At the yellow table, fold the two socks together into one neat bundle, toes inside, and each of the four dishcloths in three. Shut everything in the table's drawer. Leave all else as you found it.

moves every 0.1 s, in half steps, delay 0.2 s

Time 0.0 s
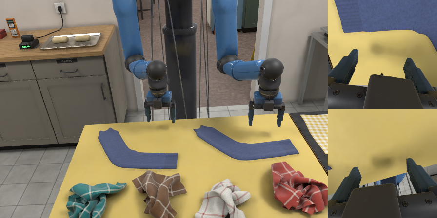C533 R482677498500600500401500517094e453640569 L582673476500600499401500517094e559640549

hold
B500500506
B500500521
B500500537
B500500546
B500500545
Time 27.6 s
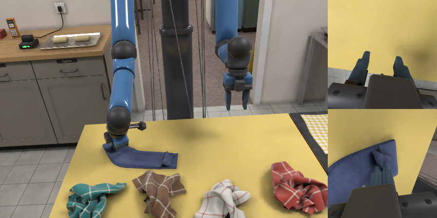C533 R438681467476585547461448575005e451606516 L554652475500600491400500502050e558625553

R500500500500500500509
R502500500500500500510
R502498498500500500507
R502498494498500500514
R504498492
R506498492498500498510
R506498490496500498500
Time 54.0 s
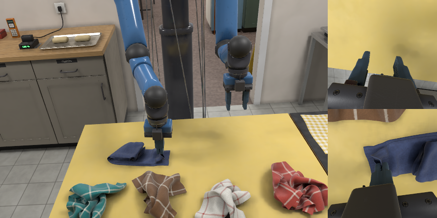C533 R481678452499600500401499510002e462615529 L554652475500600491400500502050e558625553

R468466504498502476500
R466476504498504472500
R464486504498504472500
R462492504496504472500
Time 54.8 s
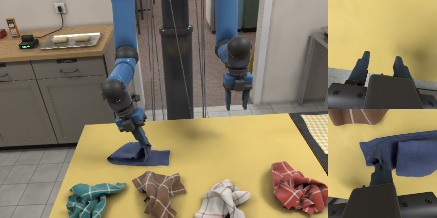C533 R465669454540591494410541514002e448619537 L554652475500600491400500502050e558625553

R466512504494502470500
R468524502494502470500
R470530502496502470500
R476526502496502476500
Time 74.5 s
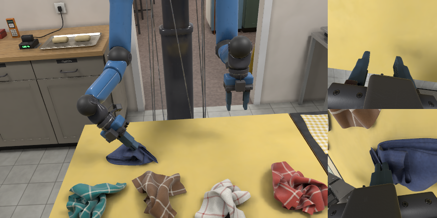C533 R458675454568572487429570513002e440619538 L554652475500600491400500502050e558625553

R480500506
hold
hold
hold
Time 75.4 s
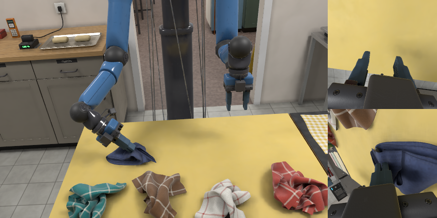C533 R457677454571569485433573512002e439618537 L554652475500600491400500502050e558625553

R514490494500500526500
R518492494502500528500
R520494494502500528500
R520496492502500528500
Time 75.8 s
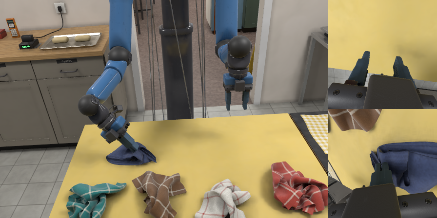C533 R460675453558580485421560513002e443620539 L554652475500600491400500502050e557625553

R520498492504500528500
R520498492504498526500
R520498492504498526500
R520500492504500526500
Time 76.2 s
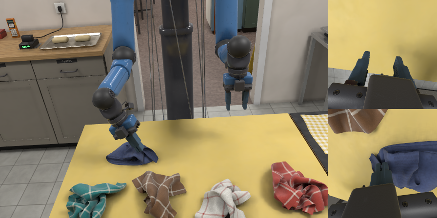C533 R465675451541591488410542513002e448619538 L553652475500600491400500502050e557625553

R520502494504500526500
R520502494504500526500
R518500494504500524500
R514502496504500520500
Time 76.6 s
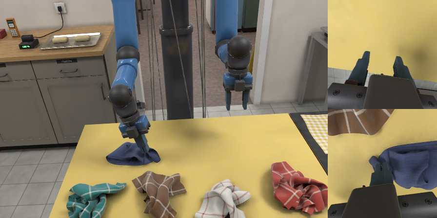C533 R469675449524597490404525514002e451618535 L554652475500600491400500502050e557625553

R508502498504500512500
hold
hold
hold
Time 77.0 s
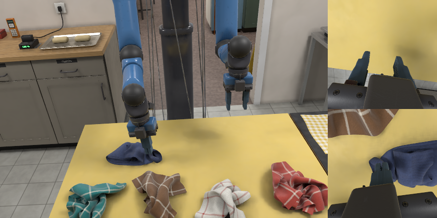C533 R472675448512599493402513515002e455617532 L554652475500600491400500502050e558625553

hold
hold
R500500502
hold
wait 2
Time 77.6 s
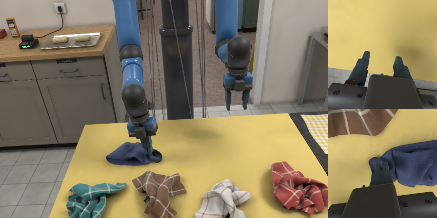C533 R471676449512599493402513515002e455617532 L554652475500600491400500502050e558625553

R502496500500500502500
R504494498502500506500
R508492496504500508500
R510490496504500508500
R508488496504500508500
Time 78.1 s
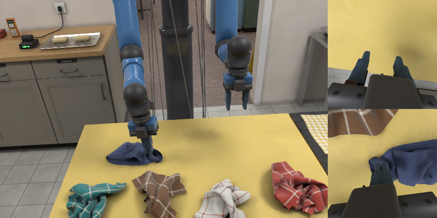C533 R472675448510599494402510515002e456616531 L554652475500600491400500502050e558625553

R508488496504500508500
R508488496504500508500
R508488496504500506500
R508490496504500506500
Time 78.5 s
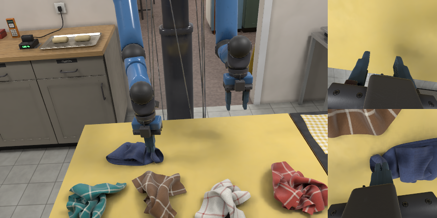C533 R474672447503600498401503515002e459614527 L554652475500600491400500502050e558625553

R506494498
R502496498502500502500
hold
hold
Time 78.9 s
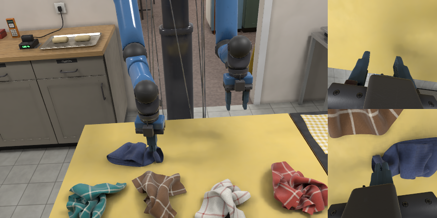C533 R475671446500600500401500515002e460612525 L554652475500600491400500502050e558625553

R500500502
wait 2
R498496502
R496494502
R496490502
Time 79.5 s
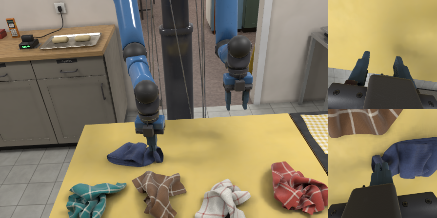C533 R475671447500600500401500515002e460612525 L554652475500600491400500502050e558625553

R496488504
R494488504
R494486504
R494486502
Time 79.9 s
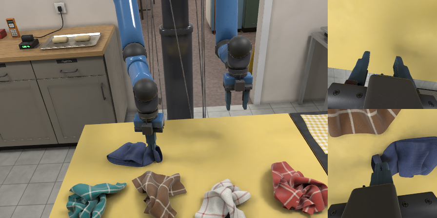C533 R474669447500600500401500515002e459613526 L554652475500600491400500502050e558625553

R496486504
R496488504
R496492502
hold
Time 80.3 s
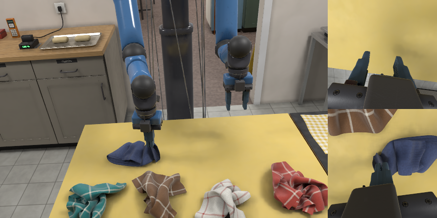C533 R473666448500600500401500515002e459613527 L554652475500600491400500502050e558625553

R500494500
hold
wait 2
R498488502
R498480502
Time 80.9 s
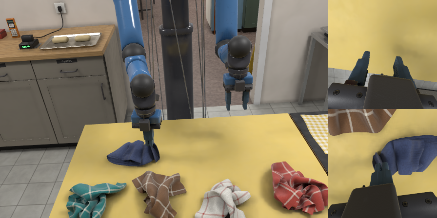C533 R473666448500600500401500515002e459613526 L554652475500600491400500502050e558625553

R498476502
R498476502
R498482502
hold
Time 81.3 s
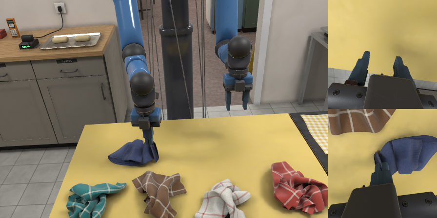C533 R473663448500600500401500515002e459613526 L554652475500600491400500502050e558625553

hold
hold
R498480504
R498474504
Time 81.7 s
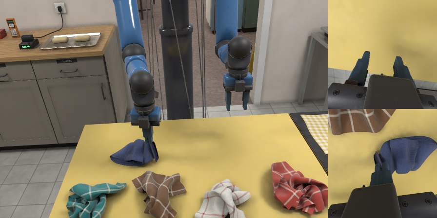C533 R473663448500600500401500515002e459613526 L554652475500600491400500502050e558625553

R498470502
R498468502
hold
hold
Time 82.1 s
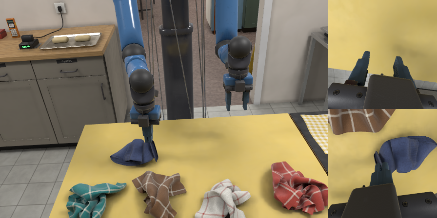C533 R473661448500600500401500515002e459613526 L554652474500600492400500502050e558625553

hold
hold
hold
R500476504
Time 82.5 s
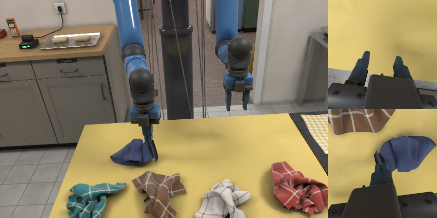C533 R472661448500600500401500515002e459613526 L554652474500600492400500502050e558625553

R500478504
R500486504
R500494506
R500502508
R500512510
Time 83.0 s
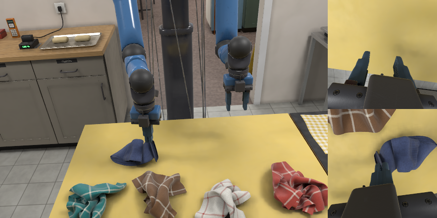C533 R473662448500600500401500515002e459613527 L554652474500600492400500502050e558625553

R502518510
R504520510
R504522512
R502524512
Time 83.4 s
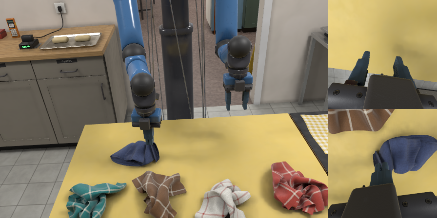C533 R473667449500600500401500515002e459614528 L554652475500600491400500502050e557625554

R502524514
R504524514
R504524516
R504524518
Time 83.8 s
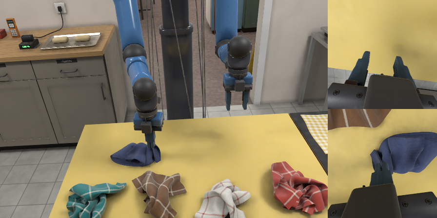C533 R474672452500600500401500515002e459615530 L554652475500600491400500502050e558625554

R504522520
R504520524
R504518524
R504516524
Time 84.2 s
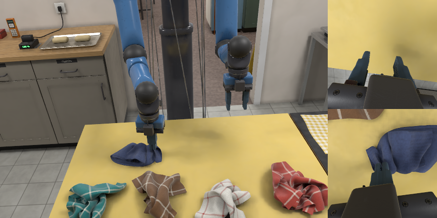C533 R475677456500600500401500515002e459618535 L554652475500600491400500502050e558625553

R504512526
R504510528
R504510530
R504508528
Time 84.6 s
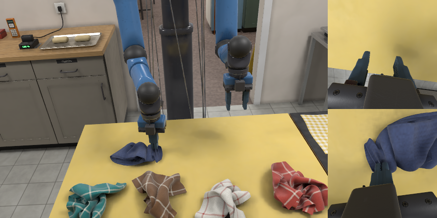C533 R476680462500600500401500515002e458620540 L554652475500600491400500502050e558625553

R502504524
R500502520
hold
hold
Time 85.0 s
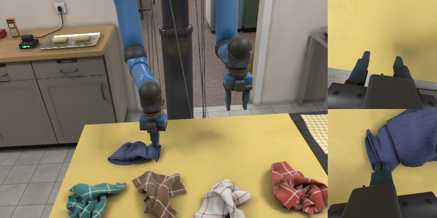C533 R476682465500600499401500515002e458621544 L554652475500600491400500502050e558625553

hold
R504496502
R508494494
R512492486
R514490478
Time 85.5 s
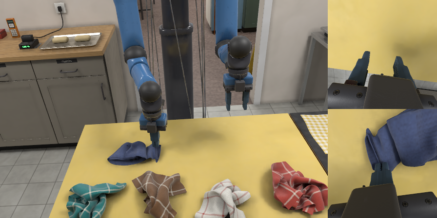C533 R477681465500600499401500515002e458621543 L554652475500600491400500502050e558625553

R518490474
R520492472
R520494470
R520496472
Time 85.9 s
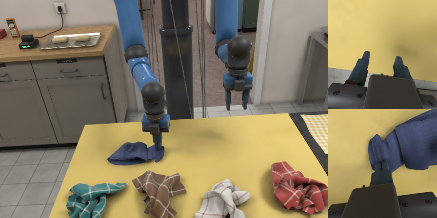C533 R480680460500600500401500515002e461618536 L554652475500600491400500502050e558625554

R522498472
R524498472
R524500474
R526500476
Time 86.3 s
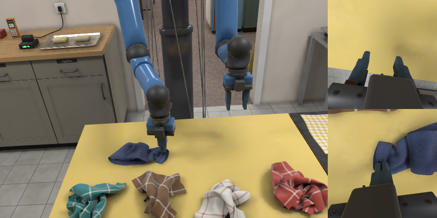C533 R485680453500600501401500515002e464614529 L554652475500600491400500502050e558625554

R526500478
R528502480
R530504484
R530504486
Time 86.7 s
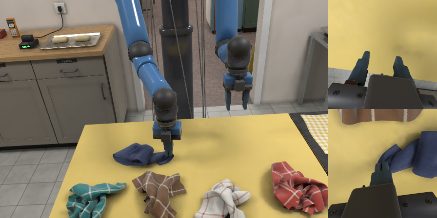C533 R490680449500600501401500515002e466610524 L554652475500600491400500502050e558625553

R526504490
R520502494
R512500496
hold
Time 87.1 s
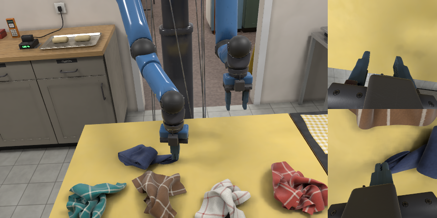C533 R496681445499600501401499515002e470605518 L553652475500600491400500502050e557625553

hold
hold
hold
R502498506
R496500510
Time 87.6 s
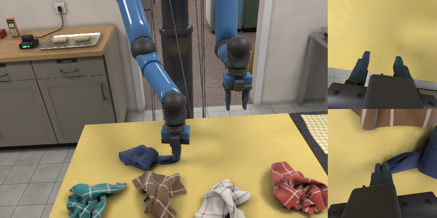C533 R496682445499600500401499515002e470605518 L553652475500600491400500502050e557625553

R490502514
R486502516
R484502518
R482502518
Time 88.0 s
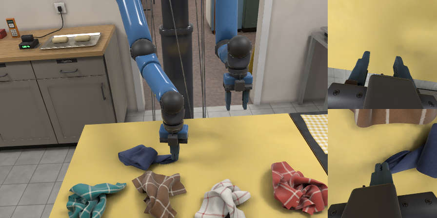C533 R494682447499600500401499515002e468608521 L554652475500600491400500502050e558625553

R480504520
R480504518
R478506518
R480504518
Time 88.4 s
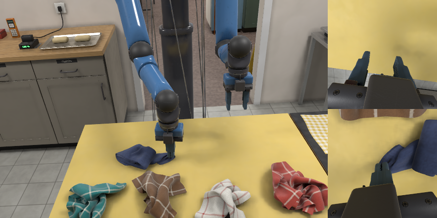C533 R490683451500600500401500515002e466611525 L554652475500600491400500502050e558625553

R484502514
R490502508
R494502504
hold
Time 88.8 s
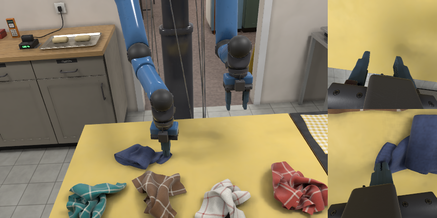C533 R486684454500600500401500515002e464614530 L554652475500600491400500502050e558625553

hold
hold
R500498500500500500510
R500498500500500500506
R500498500500500500514
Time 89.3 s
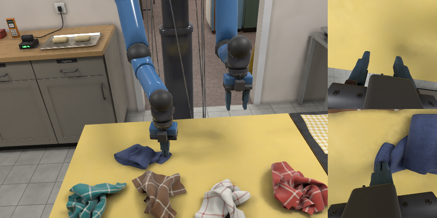C533 R486684454500600500401500515002e463615530 L554652475500600491400500502050e558625553

hold
hold
hold
hold
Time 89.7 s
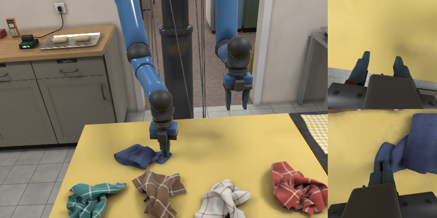C533 R486684454500600500401500515016e463615530 L554652475500600491400500502050e558625553

hold
R500498500500500500510
hold
R500494500500500500511
R500488502
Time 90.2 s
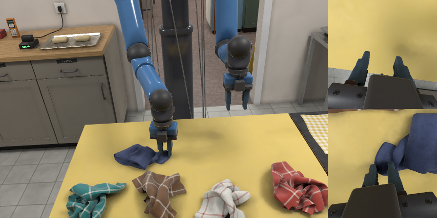C533 R486683454500600500401500515026e463615530 L554652475500600491400500502050e558625553

R500480502500500500510
R500470500
R500466500500500500510
R498470498
